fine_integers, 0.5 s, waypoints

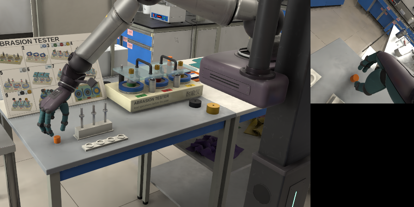R 419 515 48, 0 0 -100, -19 98 0, 31, tips 15 23 125, 24 69 126, 6 70 125, -10 41 66, -21 40 60. Base. Camera -577 876 584, 73 -56 -39, -59 -81 6
41948,51470,4788,-2955,31268,-77,3146,1518,2332,12460,2368,6917,12571,644,7038,12511,-1027,4059,6628,-2123,3953,5960,0,0,0

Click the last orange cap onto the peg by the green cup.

42068,51363,1802,-2939,31258,23,1275,1527,3257,12467,2372,5754,12579,643,6065,12516,-1031,4063,6645,-2087,3956,5959,3,1,-2
